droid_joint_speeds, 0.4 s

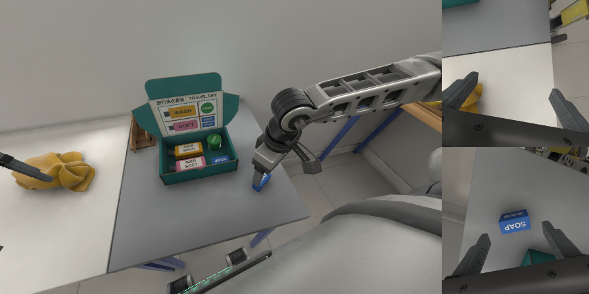R joints 100 69 -118 140 -102 75 -131, 277 -236 886, 0 0 -100, -38 92 0, 80. L joints 107 78 -103 125 -77 82 -73, 340 267 981, 0 -21 -98, -87 49 -10, 110. Torso joints 405. Base. Head -23 50. Camera 111 -30 1273, 59 -25 -77, -38 -92 0

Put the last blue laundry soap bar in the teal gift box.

[-0.22, -0.08, -0.09, -0.13, -0.25, -0.17, 0.03, 0.27, 0.00, 0.00, 0.00, 0.00, 0.00, 0.00, 0.00, 0.00, 0.000, 0.000, 0.000, 0.000, 0.00, 0.00]
